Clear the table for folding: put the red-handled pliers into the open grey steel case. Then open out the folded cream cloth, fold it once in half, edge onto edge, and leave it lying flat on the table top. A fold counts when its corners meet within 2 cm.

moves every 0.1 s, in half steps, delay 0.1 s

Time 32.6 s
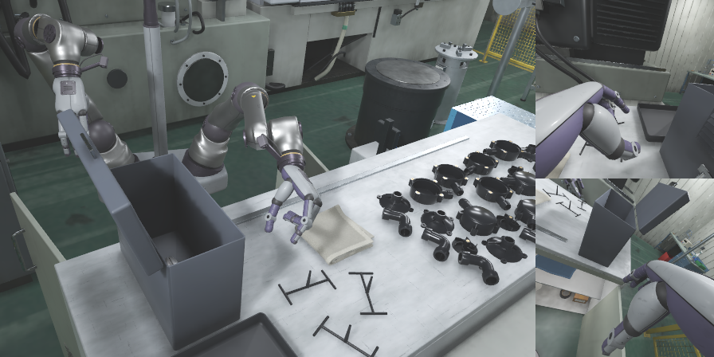C535 R392645490500600500527500404106t516488636i528615637m505616638r482616634 L523657420460566436421512561028t517484637i526415639m506464598r489469588

L570572499499474543500t500492500i500506500
L554558499500478533500t500491500i500507500
L538542500500482523500t500498499i499506499m500500499r500500499
L520522501500490513500t500499499i500504499m500499500r500500501
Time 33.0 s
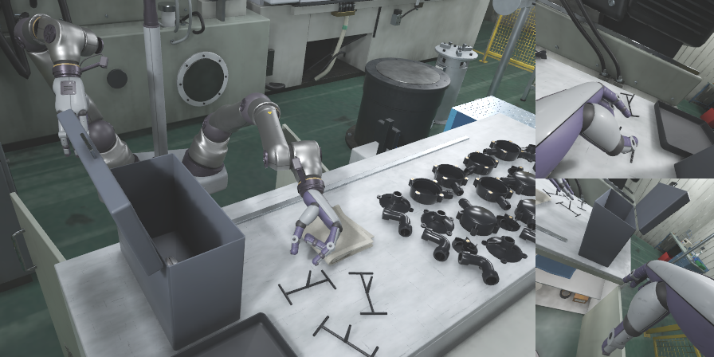C535 R392645490500600500527500404106t516488636i528615637m505616638r482616634 L535669420456554428412490547013t517474637i525425638m506464598r489469588

Lt500499499i500502499r500500501
L500498500t500493499i500505499m500500499r500501499
Lt500499500i500499500m500501500r500500499
L501502498t500497501i500500501
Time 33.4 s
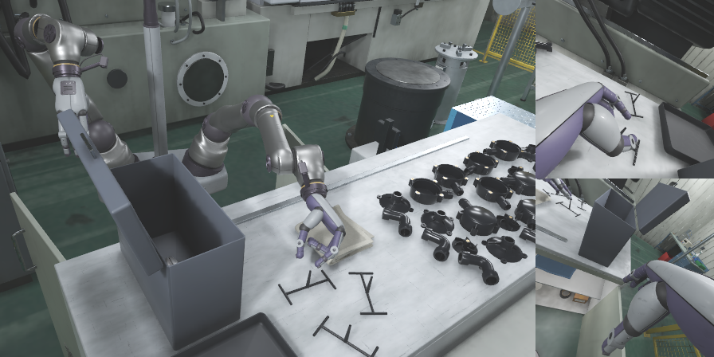C535 R392645490500600500527500404106t516488636i528615637m506616638r482616634 L536670419456553428412488546008t517471636i524429637m506464598r489470588

L504512495500500500500t500500501i500500501
L506524492500500503500t500495499i499506499m500501497r500501497
L506536492t500499500i500501500m500499500r500500501
L506540492502500504500i500498500m500499501
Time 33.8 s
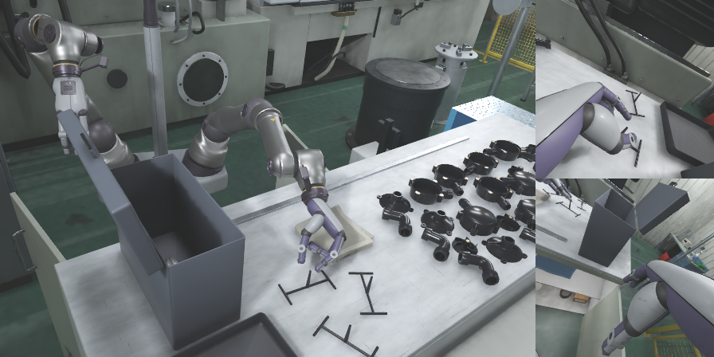C535 R392645490500600500527500404106t516488636i528615637m506616638r482616634 L537675418455553428412487546005t517469636i524431637m506464597r489470586

L507532495503500502500
L504520498504502501500
L500510500
L498504499500500500500
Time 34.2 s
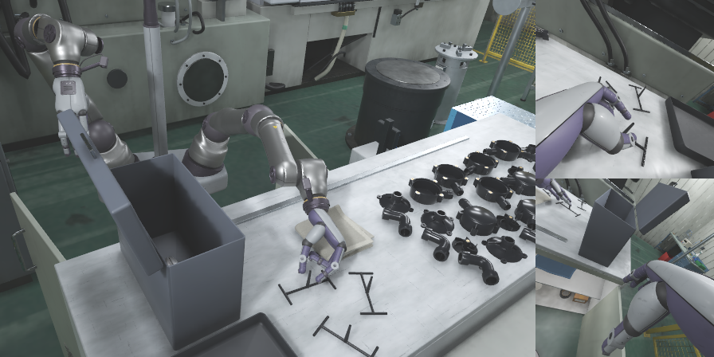C535 R392645490500600500527500404106t516488636i528615637m506616638r482616634 L537680417453554430413485546008t517470637i524428638m506463599r489469588

hold
hold
Lt500497500i500502500
Lt500495500i500505500
Lt500495500
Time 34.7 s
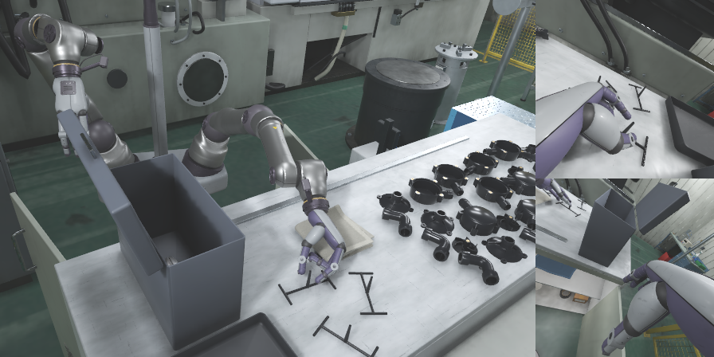C535 R392645490500600500527500404106t516488636i528615637m505616638r482616634 L537680417454554430413485546007t517469637i524429638m506463599r489469588

Lt500495500i500505500
Lt500496500i500505500
Lt500496500i500505500
Lt500495500i500505500
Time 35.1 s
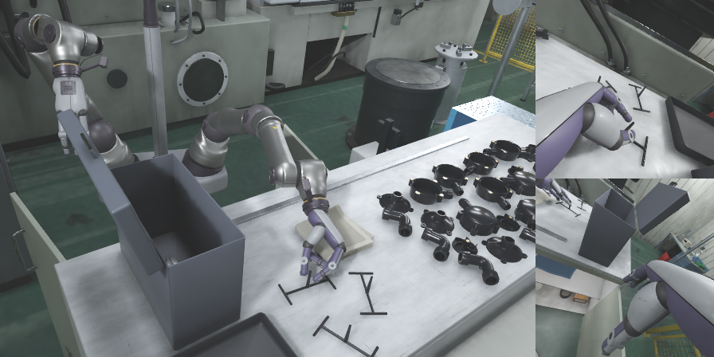C535 R392645490500600500527500404106t516488636i528615637m505616638r482616634 L537680417454554430413485546000t517464637i524435638m505463599r489469588

Lt499495500i499505500
Lt499495500i499505500
Lt499494499i499505500
Lt499493499i499505500
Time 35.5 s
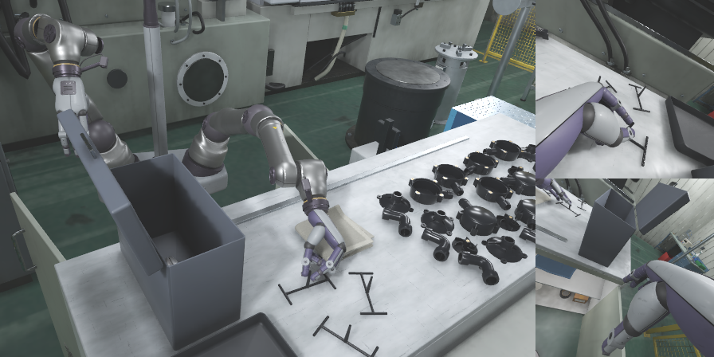C535 R392645490500600500527500404106t516488636i528615637m505616638r482616634 L537680417454554430413485546000t517461638i523441638m505463599r489469588

Lt500494498i500503498m500501499r500500499
Lt500490497i500507497m500502496r500501496
Lt500487495i499510495m500502495r500502495
Lm500502495r500501495
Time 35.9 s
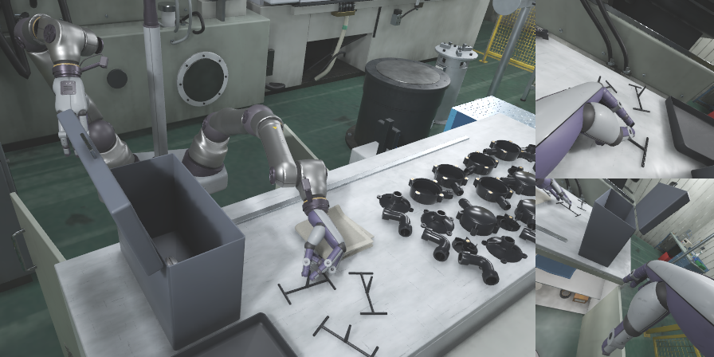C535 R392645490500600500527500404106t516488636i528615637m505616638r482616634 L537680417454554430413485546000t517460637i523442638m506463598r489470586

Lt500488496i499511496m500502495r500501495
L498496499500498500500m500502495r500501495
L495494493500496500500m500502495r500501495
L485494483499488502500m500502495r500501495
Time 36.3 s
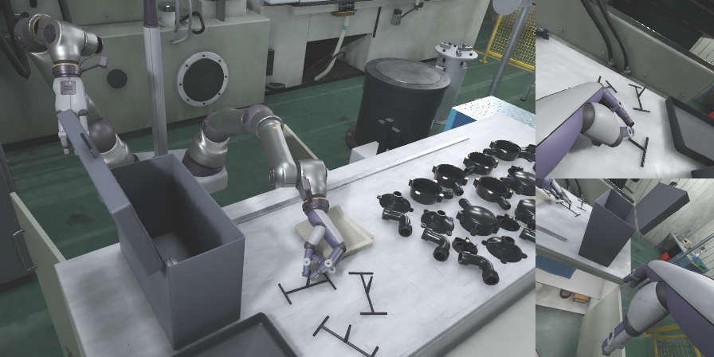C535 R392645490500600500527500404106t516488636i528615637m506616638r482616634 L537680417454554429412485545000t517459637i523442638m505463596r489471581

L477498471496480502500m500502495r500501495
L464500464495478503500m500502495r500501495
L461502462495478503500m500502495r500500495
L466502463496478502500
